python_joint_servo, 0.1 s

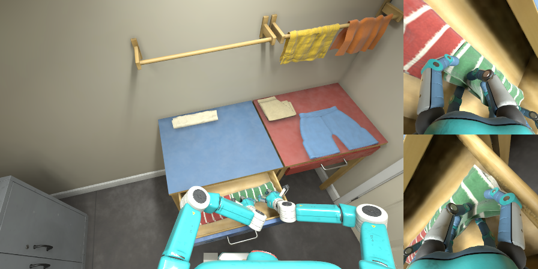R joints 54 44 -84 111 15 -64 -95, 464 -140 729, 61 16 -78, -76 -18 -63, 1, tips 0 -5 122, 40 0 123, 0 9 120, -37 0 124. L joints 77 7 -102 89 38 -86 -53, 429 -2 731, 61 16 -78, 76 18 63, 0, tips 0 -1 116, 36 0 123, 0 -11 127, -37 0 123. Torso joints 406. Base. Camera 91 150 1868, 56 4 -83, 1 -100 -5
right.servo_j([0.935, 0.766, -1.474, 1.942, 0.264, -1.117, -1.665])
right.gripper.move(0.001)
right.move_thumb(0.000, -0.005, 0.122)
right.move_index(0.040, 0.000, 0.123)
right.move_middle(0.000, 0.009, 0.120)
right.move_ring(-0.037, 0.000, 0.124)
left.servo_j([1.352, 0.116, -1.786, 1.560, 0.662, -1.503, -0.921])
left.gripper.move(0.000)
left.move_thumb(0.000, -0.001, 0.116)
left.move_index(0.036, 0.000, 0.123)
left.move_middle(0.000, -0.011, 0.127)
left.move_ring(-0.037, 0.000, 0.123)
torso.move(0.406)
base.move(0.000, 0.000, 0.000)

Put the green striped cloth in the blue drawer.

right.servo_j([0.974, 0.759, -1.475, 1.917, 0.402, -1.109, -1.710])
right.gripper.move(0.000)
right.move_thumb(0.000, -0.002, 0.120)
right.move_index(0.042, 0.000, 0.123)
right.move_middle(0.000, 0.001, 0.115)
left.servo_j([1.343, 0.150, -1.751, 1.564, 0.724, -1.452, -0.973])
left.move_thumb(0.000, -0.003, 0.114)
left.move_middle(0.000, -0.005, 0.124)
left.move_ring(-0.037, 0.000, 0.124)
